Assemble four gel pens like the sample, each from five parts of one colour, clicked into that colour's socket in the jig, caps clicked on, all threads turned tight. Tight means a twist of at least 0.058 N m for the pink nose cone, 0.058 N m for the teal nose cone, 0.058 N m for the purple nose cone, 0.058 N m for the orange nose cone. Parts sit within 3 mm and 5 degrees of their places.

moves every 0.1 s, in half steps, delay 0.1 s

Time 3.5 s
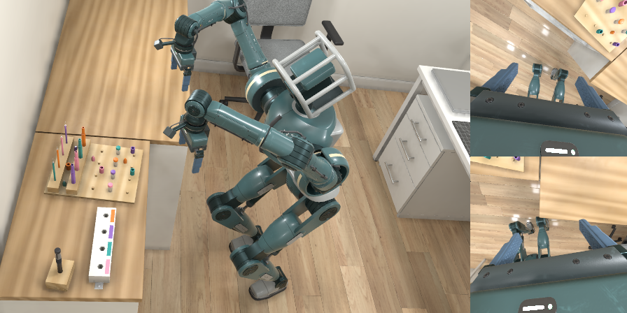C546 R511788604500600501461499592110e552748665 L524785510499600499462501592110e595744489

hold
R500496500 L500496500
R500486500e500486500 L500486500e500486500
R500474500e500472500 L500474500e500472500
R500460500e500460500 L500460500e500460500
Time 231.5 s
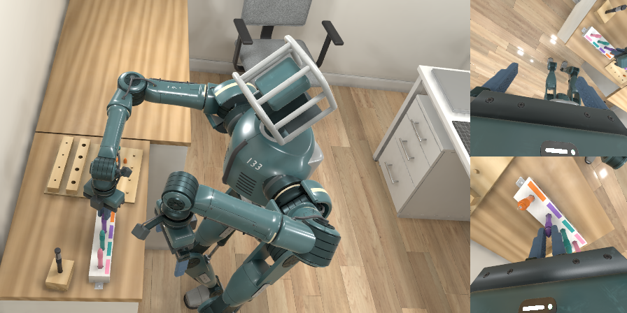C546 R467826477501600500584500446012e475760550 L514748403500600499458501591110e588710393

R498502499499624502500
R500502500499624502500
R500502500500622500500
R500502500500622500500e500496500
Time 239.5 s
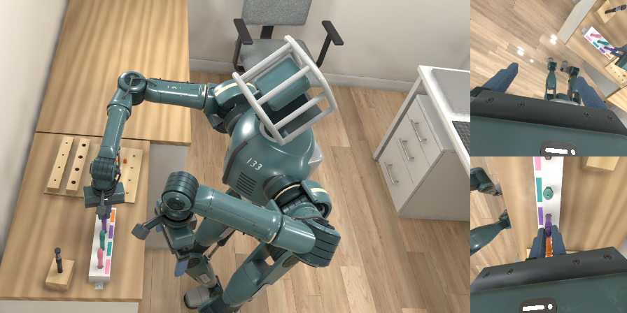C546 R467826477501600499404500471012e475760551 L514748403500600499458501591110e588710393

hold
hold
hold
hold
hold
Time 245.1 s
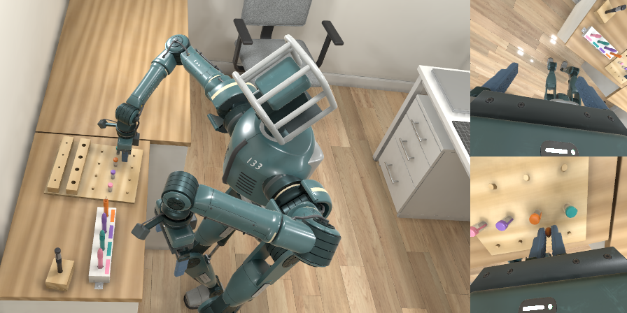C546 R472846556500600500497500600012e508765616 L514748403500600499458501591110e588710393

R493436428501462498500e452484462 Le499506496
R492442417501456498500
R491448414500456500500
R490450410500454500500
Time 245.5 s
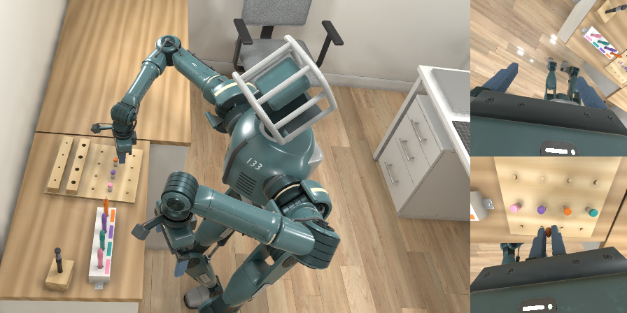C546 R471833540500600500469500595012e499763609 L514748403500600499458501591110e587711393

R490454408500452500500
R490458408500452500500
R491460406500452500500
R491464406500450500500e455478415
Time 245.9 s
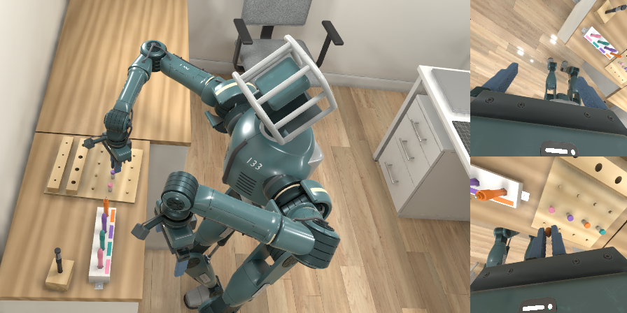C546 R469823521500600500438500579012e487760595 L514748403500600499458501591110e587710393

R489466404498450499500
R489472406498450501500
R490480410499454502500
R495494430499464502500
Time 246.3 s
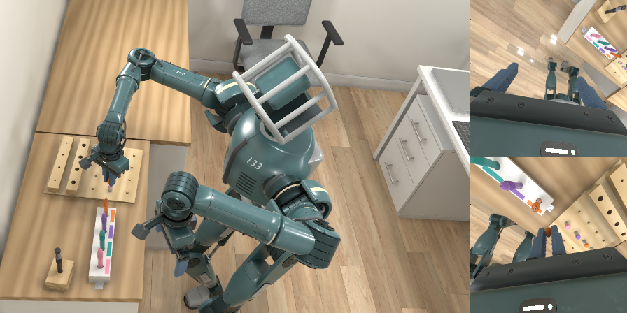C546 R467817501500600500414500551012e479756577 L514748403500600499458501591110e587710393

R497506458500478500500
R497506481498490499500
hold
hold
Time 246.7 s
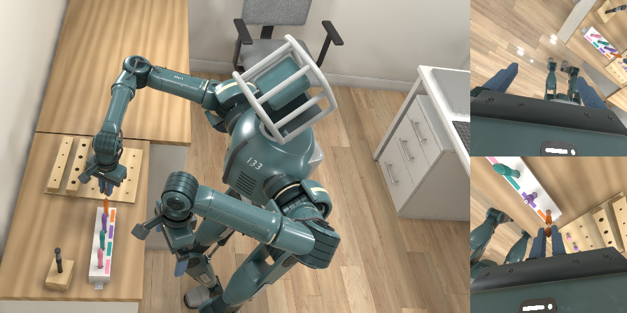C546 R466817493500600500408500538012e477756566 L514748403500600499458501591110e587710393

hold
R501522502
R501540502
R499536502
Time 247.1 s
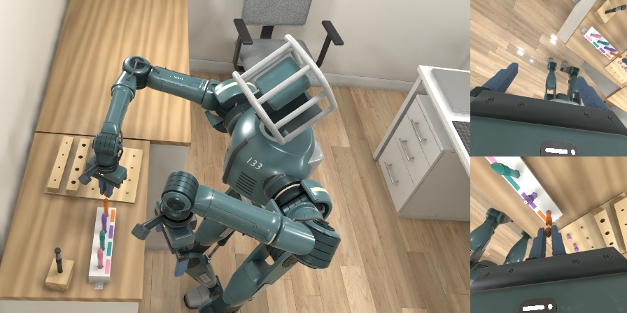C546 R466820493501600500408501539012e477757567 L514748403500600499458501591110e587710393

R500522500
R500514500
R500510500
R500508500
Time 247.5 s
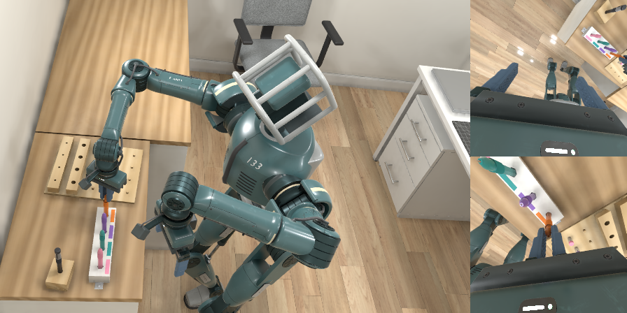C546 R466824493500600499408501539012e476760566 L514748403500600499458501591110e587710393

R500510500
hold
hold
hold
R501500502
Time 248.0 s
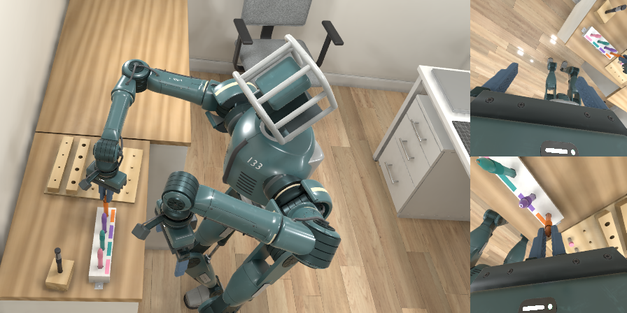C546 R466825493500600499408500539012e476760566 L514748403499600499458501591110e587710393

R501494502
R500484500
R500478500
R500484500
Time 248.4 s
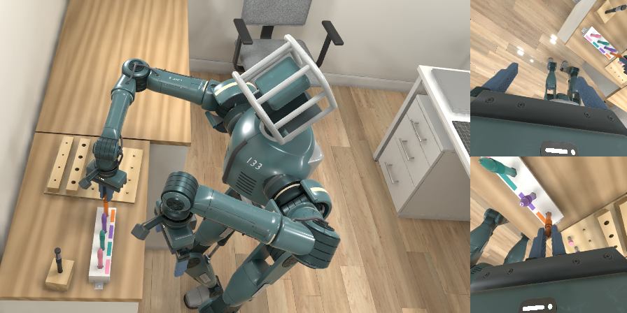C546 R466823493500600499408501539012e476760567 L514748403500600499458501591110e587710393

hold
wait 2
R499502498
R499506498
R498512499
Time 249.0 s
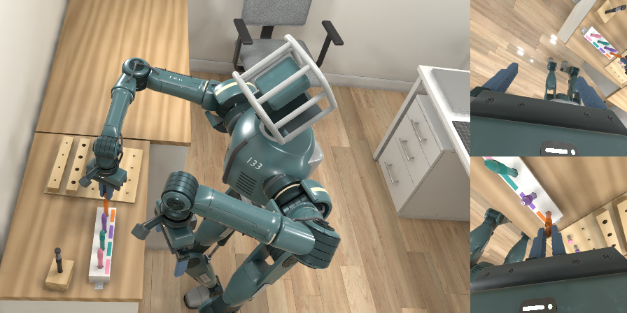C546 R466822493500600499408500539012e476759567 L514748403500600499458501591110e587710393

R500514500
R500512500
R500510500
R500510500
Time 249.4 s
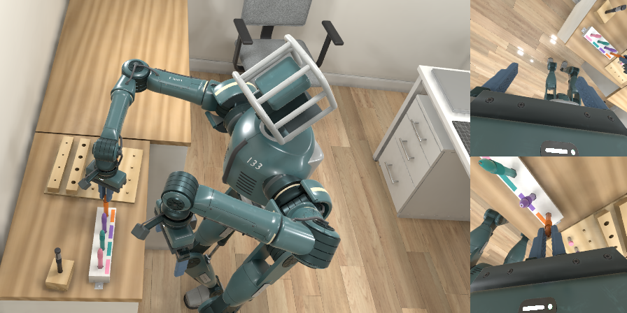C546 R466824493500600499408501539012e476760566 L514748403500600499458501591110e587710393

R500510500
hold
hold
hold
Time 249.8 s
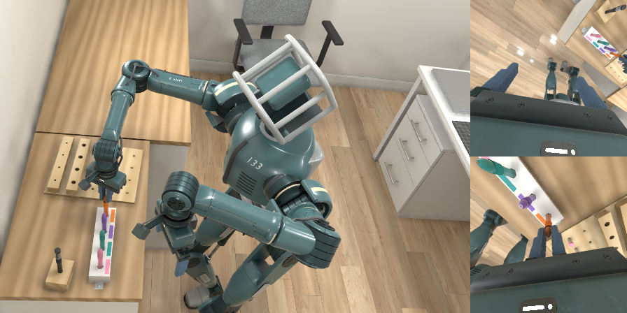C546 R466825493500600499408500539012e476760566 L514748403499600499458501591110e587710393

R502500501
R502492501e501486498
R500484500e501482498
R500478500e501486498
R500484500e500496500
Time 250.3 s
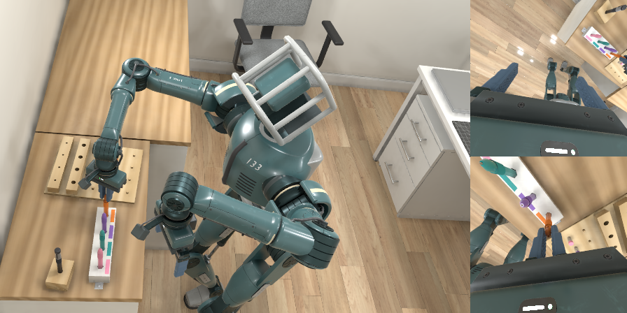C546 R466823493500600499408501539012e476758566 L514748403500600499458501591110e587711393

hold
hold
R500500500
hold
R500502500
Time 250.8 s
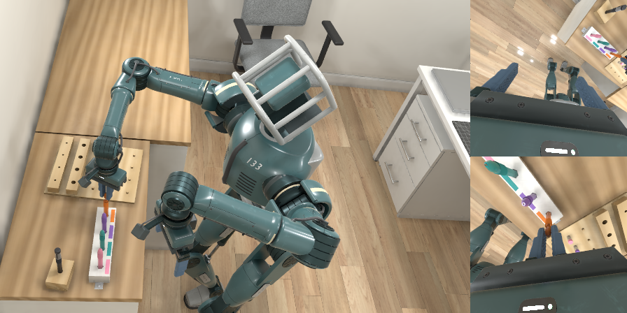C546 R466821493500600499408501539012e476758566 L514748403500600499458501591110e587710393

R499506498
R499512498502500501500
R501516498
R502514501
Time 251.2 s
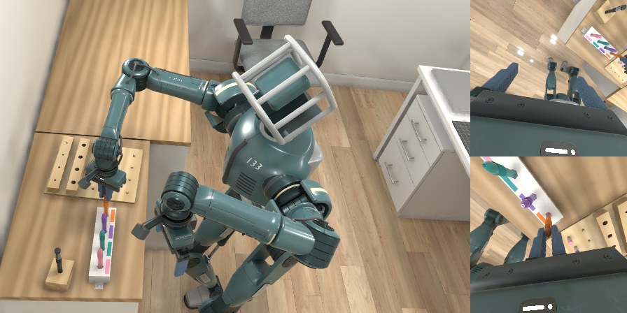C546 R466823492500600500408500539012e476758566 L514748403500600499458501591110e587711393

R500510500
R500510500
R500510500
hold
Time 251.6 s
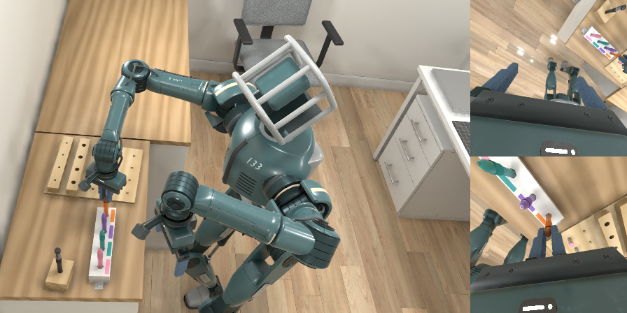C546 R466825492500600500408500539012e476759565 L514748403500600499458501591110e587710393

hold
R499500502
R499490502
R500476500
R501466498
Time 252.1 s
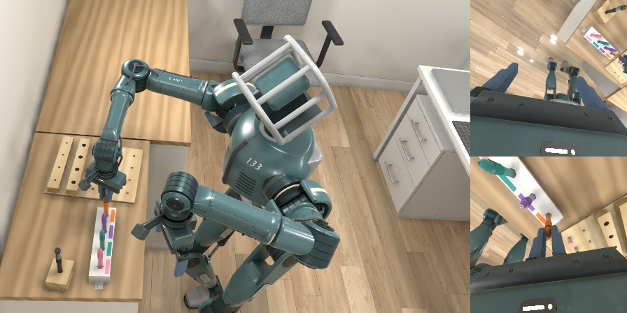C546 R466824492500600500408500539012e476759565 L514748403500600499458501591110e587711393

R500470500
R500478500
R500488500
hold
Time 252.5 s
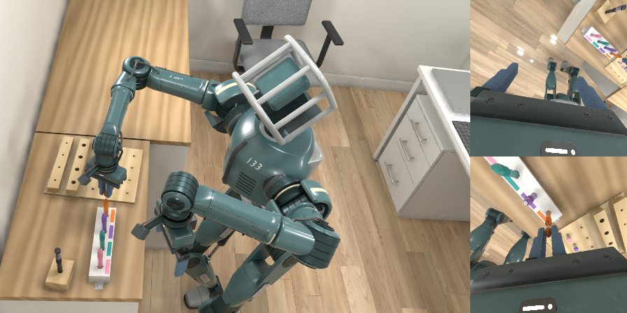C546 R466818492500600500408500539012e476757566 L514748403500600499458501591110e587711393

hold
R500518500
R502532501
R502532501
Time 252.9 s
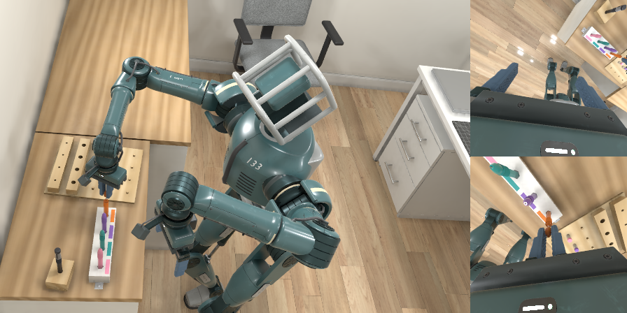C546 R466820492500600500408500539012e476757566 L514748403500600499458501591110e587710393

R500522500
R500514500
R500510500
R500510500
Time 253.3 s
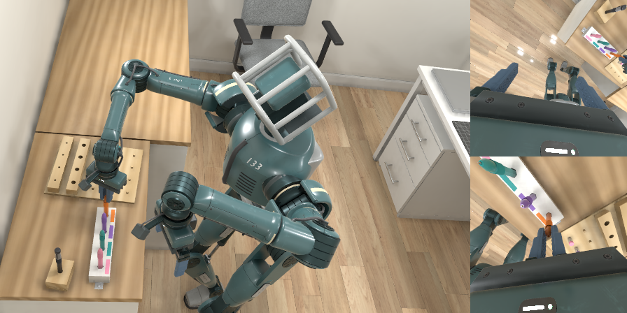C546 R466824492500600500408500539012e476760565 L514748403500600499458501591110e587710393

R500510500
hold
hold
R499500502
R501492502
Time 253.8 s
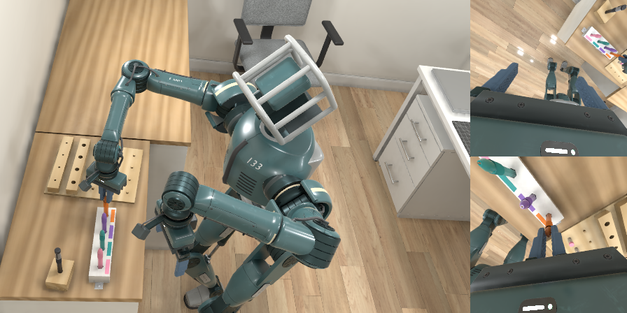C546 R466825492500600500408500539012e476760565 L514748403499600499458501591110e587710393

R500484500
R500478500
R500484500
hold
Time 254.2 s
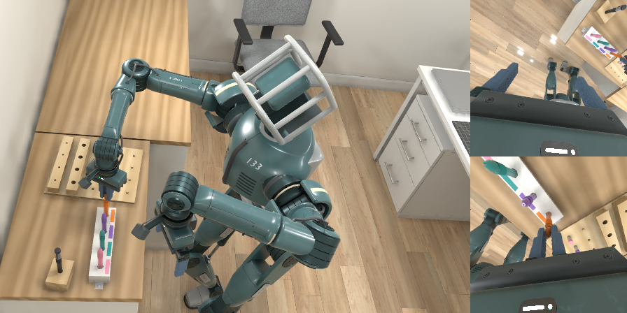C546 R466822492500600500408500539012e476759566 L514748403500600499458501591110e587711393

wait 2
R499502498
R497506497
R499512498
R500516500
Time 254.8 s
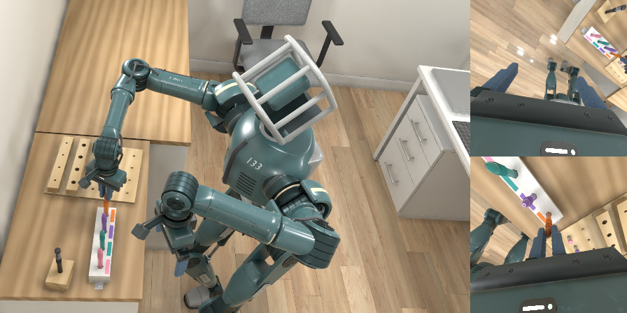C546 R466822492500600500408500539012e476759565 L514748403500600499458501591110e587710393

R500514500
R498510499
R500510500
R500510500
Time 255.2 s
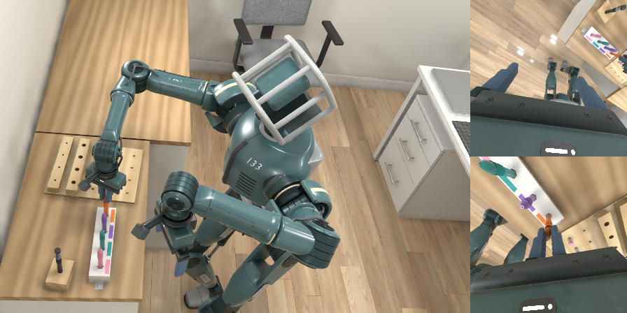C546 R466825492500600500408500539012e476760565 L514748403500600499458501591110e587710393

hold
hold
hold
R499500502
R499492502
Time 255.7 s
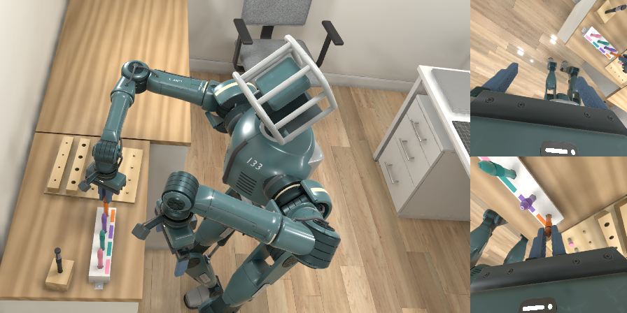C546 R466825492500600500408500539012e476760565 L514748403499600499458501591110e587710393

R499482502
R502478501
R500484500
R500494500
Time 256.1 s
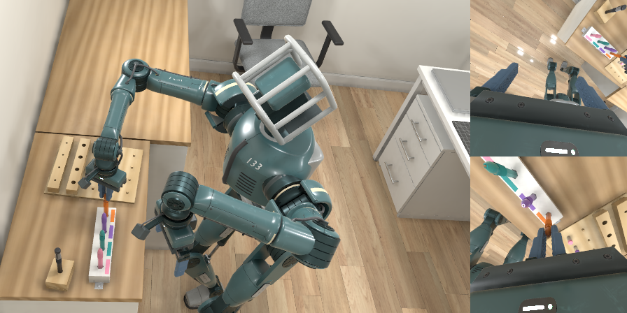C546 R466822492500600500408500539012e476759566 L514748403500600499458501591110e587711393

R500500500
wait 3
R500504500
R502508501e500498500
R502512501e500498500
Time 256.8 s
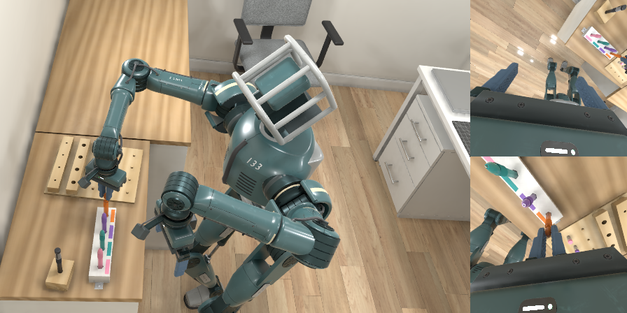C546 R466821492500600500408500539012e476759565 L514748403500600499458501591110e587710393

R500512500
R500512500
R500510500
R500510500
